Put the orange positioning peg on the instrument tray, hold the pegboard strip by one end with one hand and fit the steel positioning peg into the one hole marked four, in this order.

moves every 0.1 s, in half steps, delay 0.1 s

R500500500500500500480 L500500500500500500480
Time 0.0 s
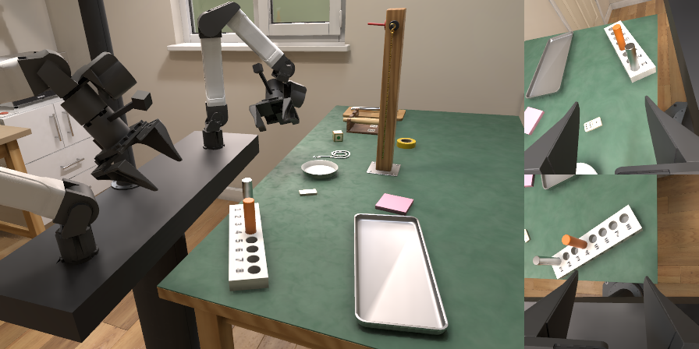C524 R453574421555583513455542421075 L501584520499547412404524514075

R502506502504504502500 L498502500502504496500
R506514508512512505500 L494506498503512490500
R511522511518520507500 L490510497505522484500
R517528517527528510500 L488514495507530476500
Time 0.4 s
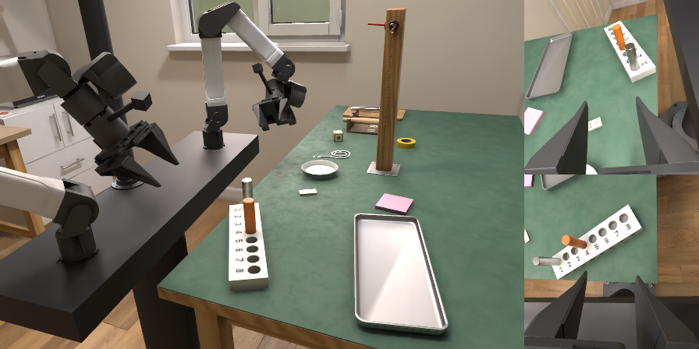C524 R453574421555583513454543422055 L501584520498547412404525515055

R521534521533534512500 L485520491508538469500
R524538525537538514500 L487524489510544463500
R524540527539542516500 L485528487511546457500
R526540529541546516500 L485530487511550455500
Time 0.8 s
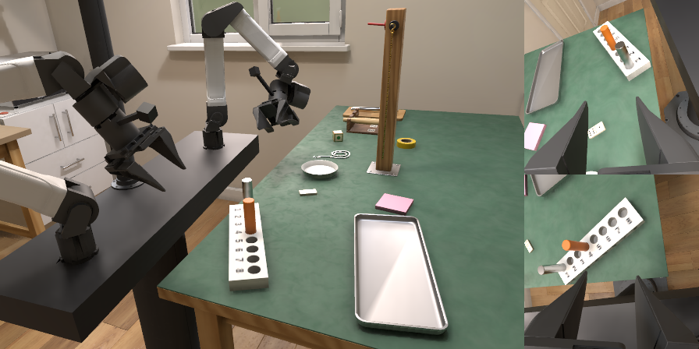C524 R456578422552584514442547434055 L499586518491549413411536529055

R526542529543548515500 L485532489511552453500
R526542527543548515500 L487532489511552453500
R526542527543550515500 L489530489511552451500
R526542527543550517500 L489526489511550449500
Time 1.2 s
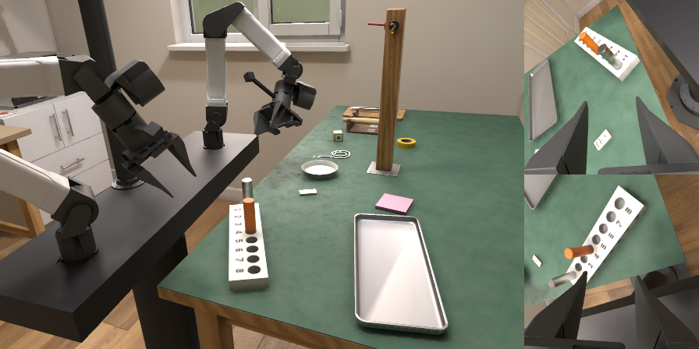C524 R459583425549586518427551454055 L496589515481554418427548548055

R528542528543548517500 L489524489511550449500
R528542528543548517500 L491524488511550447500
R528540526543548515500 L493524488509552447500
R528540528543548515500 L495522488509552445500
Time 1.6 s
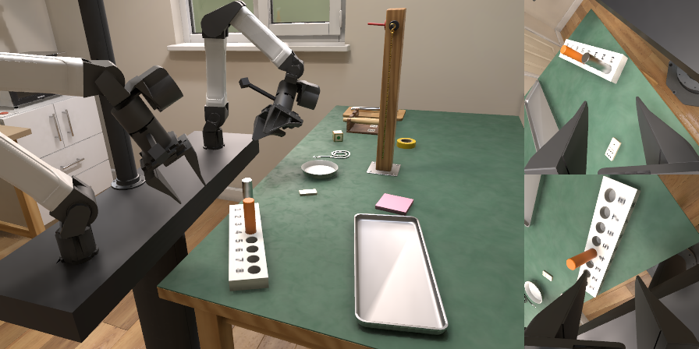C524 R462588428545586521416550478055 L493591512474560425448557564055

R526540529543548515500 L497522488509552445500
R526540529543550515500 L497520488509550445500
R524540529543550515500 L499520488509550445500
R524540529545550515500 L499520488507550445500
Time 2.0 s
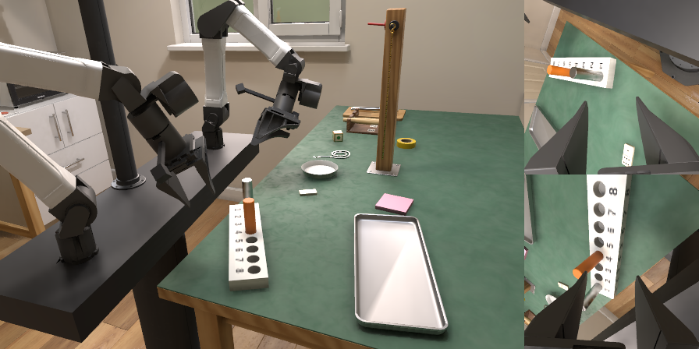C524 R466593430544586526411545504055 L490594510469567433474562574055

R526540529545548517500 L503520486507548445500
R526540529543548517500 L505520484507548447500
R528538528543548517500 L505518484507548447500
R528538528543548517500 L505516482507548447500
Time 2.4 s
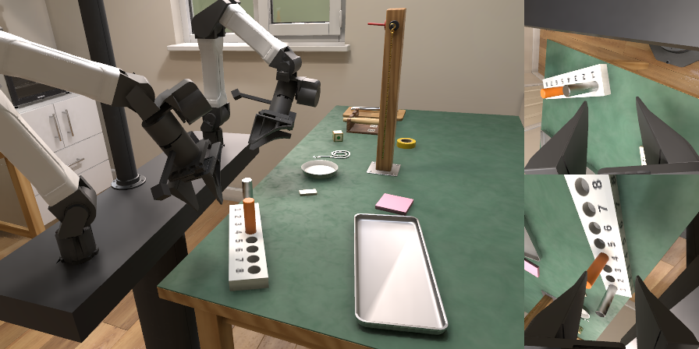C524 R469598433544585531411535529055 L487597507468575442502562578055

R530536528543548515500 L503518484507548447500
R530536528543548515500 L497520488507548449500
R528538528543546515500 L493522490507548451500
R524538527541546518500 L489524491507548455500
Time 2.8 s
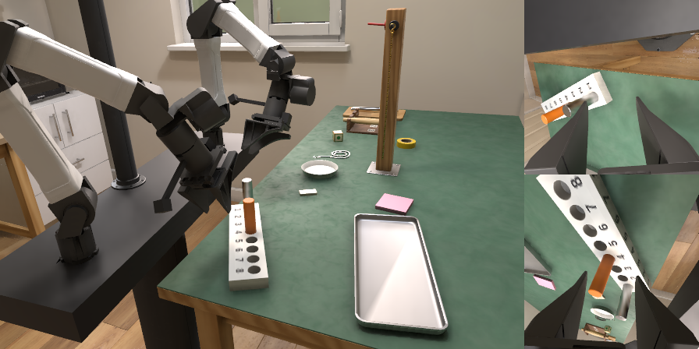C524 R473602435544582535417523552055 L484599505470582451530557577055

R520538525537542516500 L488524493508546459500
R517536521533538516500 L488524493506542464500
R511532517527532514500 L492520494504534470500
R507526512523524511500 L496516498502526474500
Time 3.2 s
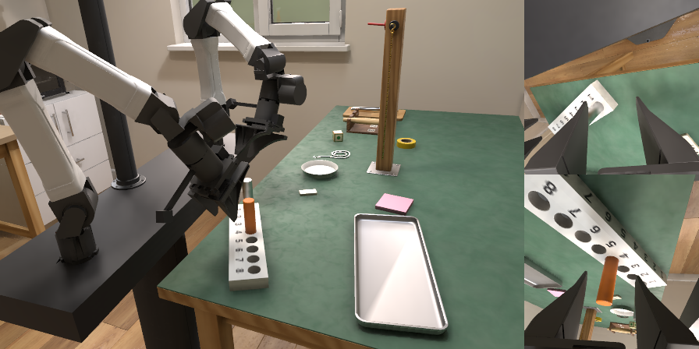C524 R476607437545581538426510566055 L481601503473587459551549570055

R504520508517518509500 L500512500503518480500
hold
R498512506
R496510504506504504500
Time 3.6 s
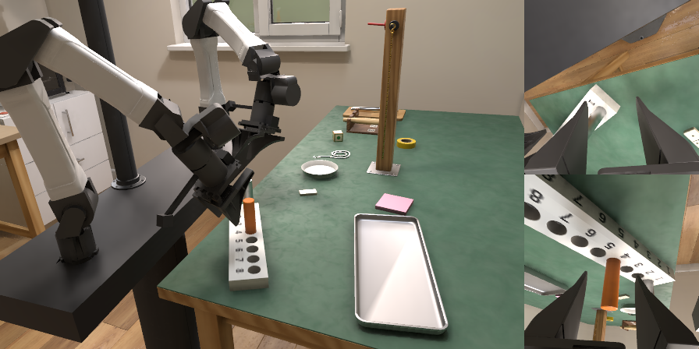C524 R477609438546580539433502574055 L480603502476590463562544565055

R496510504
R503508512506498500500
R512508527510494495500
R530506540513492491500
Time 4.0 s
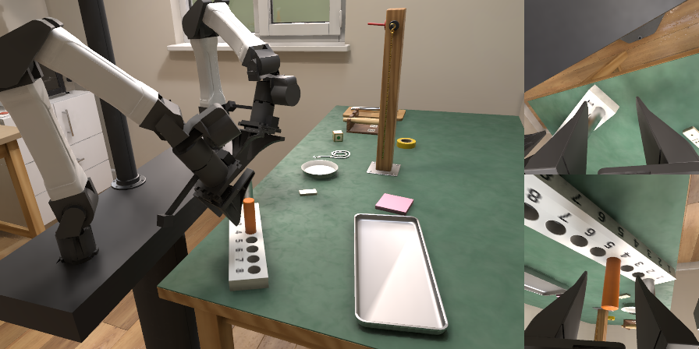C524 R477609439546579540433502574055 L480603502477590463562543565055

R551504553517490487500
R562508560519490487500
R564514564517490489500
R566512560
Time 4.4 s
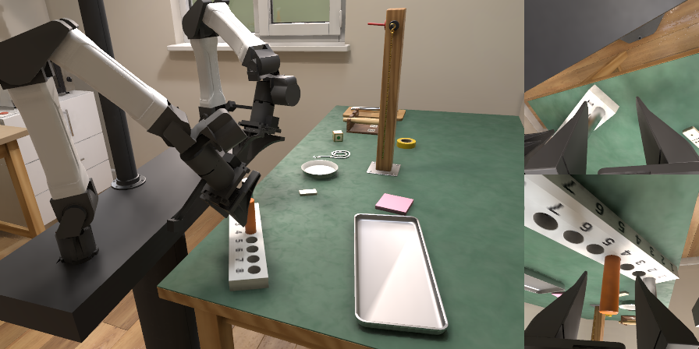C524 R481612443546577544431500572055 L480603502477590463562543565055

R563508550509496487500
R555504541505500490500
R542500532
R533496524
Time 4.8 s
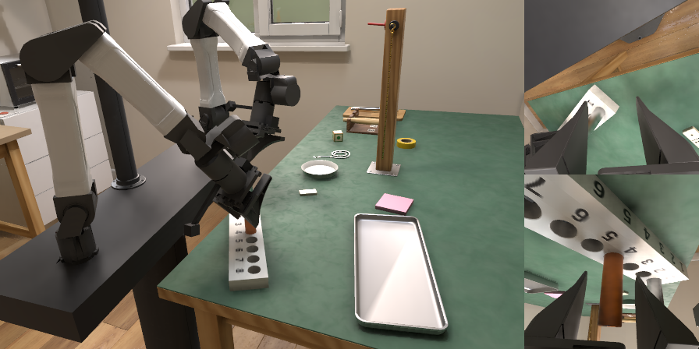C524 R486616448546575548429499570055 L480603502477590463562543565055

hold
R525492511502502494500
hold
R520492507502502494460
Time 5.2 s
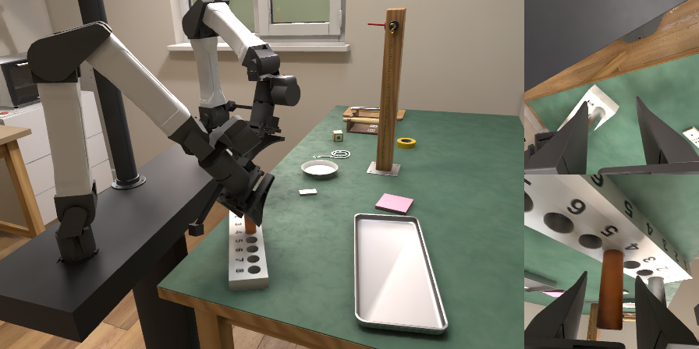C524 R488616450547574548429499570055 L480603502477590463562543565055

R514494505500502496460
R504496502500500498460
R498498500500500500475
hold
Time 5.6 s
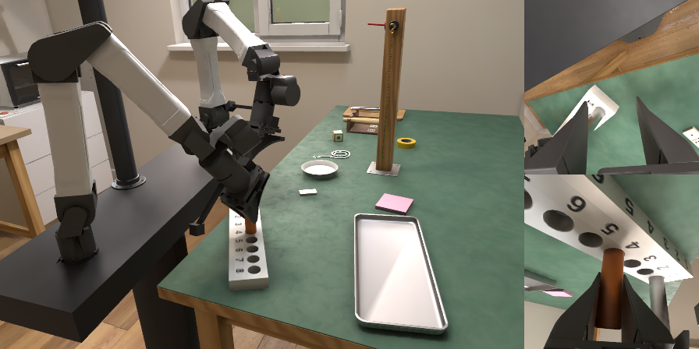C524 R488616450547574548429499570024 L480603502477590463562543565055

hold
R504486500500500498500
R508474502
R506466502
R504458502
R502448502
R502438500
R504434502
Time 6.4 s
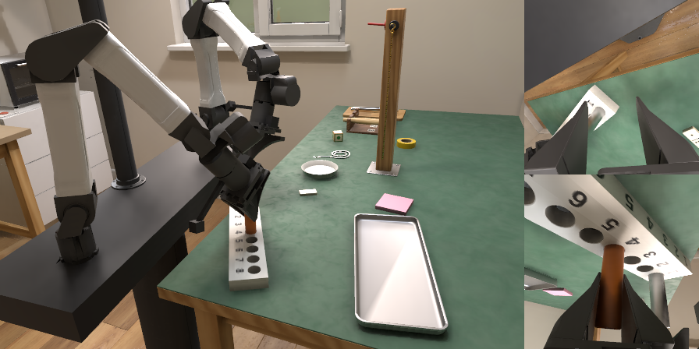C524 R488614450547574548429499570024 L480603502477590463562543565055

R506434502502500496500
R508438504
R510446503502500494500
hold
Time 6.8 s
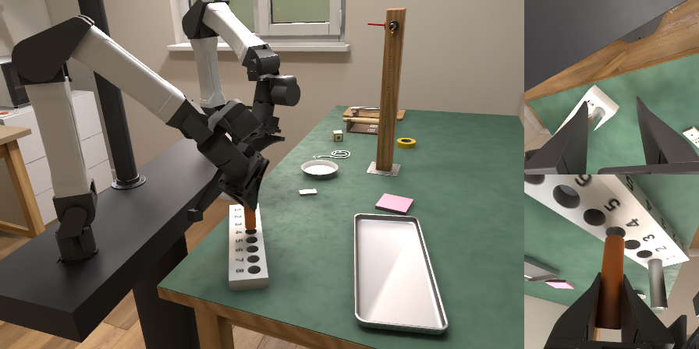C524 R488607450547574548429499570024 L480603502477590463562543565055

hold
hold
hold
R518484495502502496500
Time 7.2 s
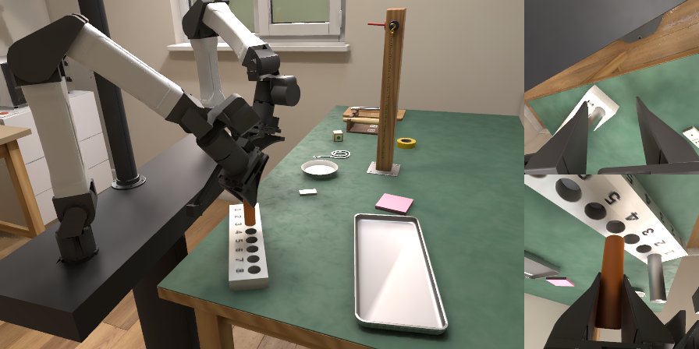C524 R488605450547574548429499570024 L480603502477590463562543565055

R529492482502506500500
R552494463502512500500
R577494441500522502500
R599498416500534502500
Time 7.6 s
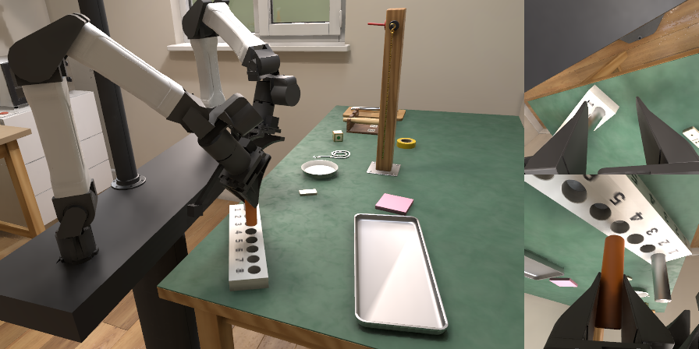C524 R490605447548574547431499572024 L480603502477590463562543565055

R612498397498542502500
R619496387498548502500
R625494382498550504500
R625496382498550504500
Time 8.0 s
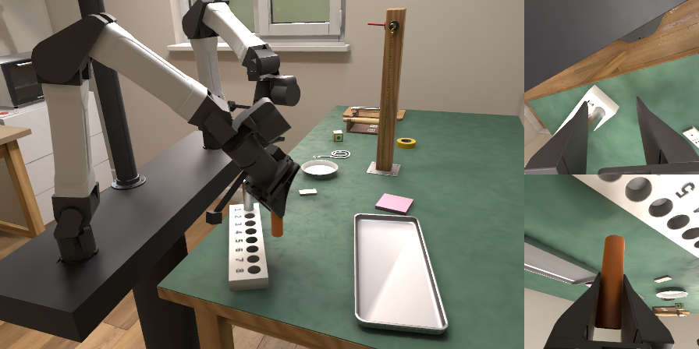C524 R506606433555575537445499584024 L480603502477590463562543565055

R623498382498550506500
R617504385498550506500
R611508385498550508500
R609508387498550508500
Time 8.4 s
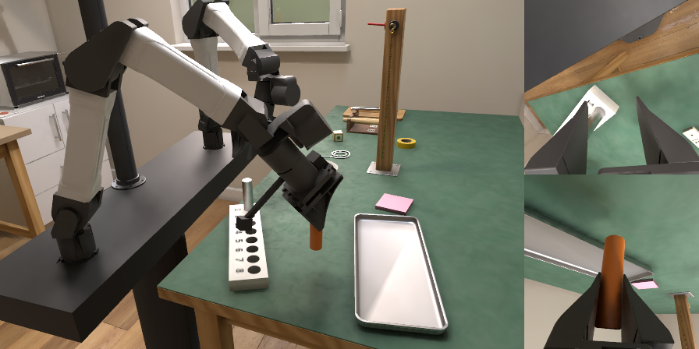C524 R522605419561575526462499593024 L480603502477590463562543565055

R607506387498548506500
R612506391498546504500
R612510397498542500500
R603522410500534494500
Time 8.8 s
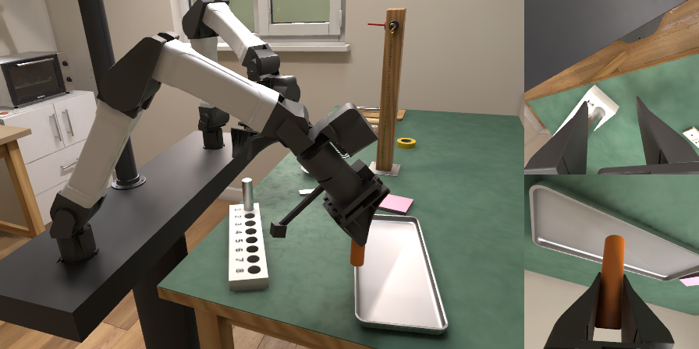C524 R541604403566574511484500599024 L480603502477590463562543565055

R586538427500528492500
R545568451500520500500
R514590471500514506500
R503588482500508506500
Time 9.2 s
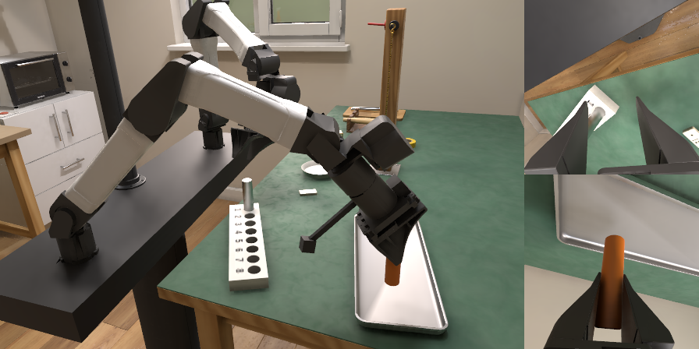C524 R552609393568573503495501600024 L480603502477590463562543565055

R499574488
R495562488500506502500
R491558488500506504500
R493554488
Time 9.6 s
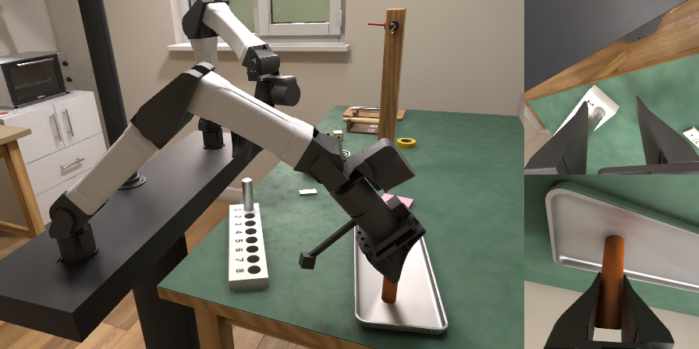C524 R552616393566575502496501600024 L480603502477590463562543565055

R491554488
hold
hold
hold
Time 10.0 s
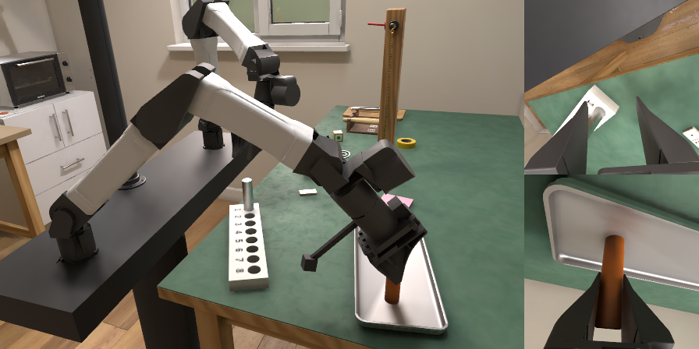C524 R553617393568573502496501600024 L480603502477590463562543565055

hold
R483554491503504510531
hold
hold
hold
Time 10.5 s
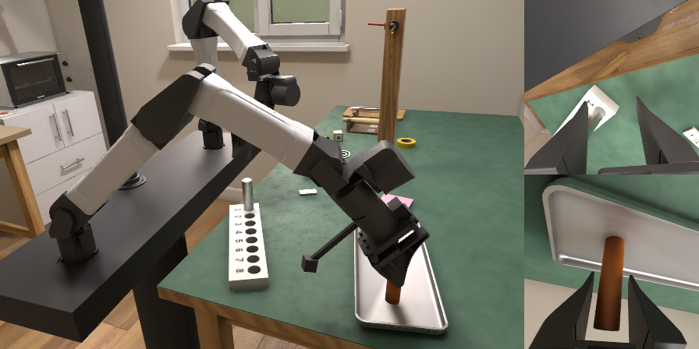C524 R553617392568573502496501600050 L480603502477590463562543565055

R488514495500502502500
R494466498500498492500
R488438501499494488500
R472418502497490486500
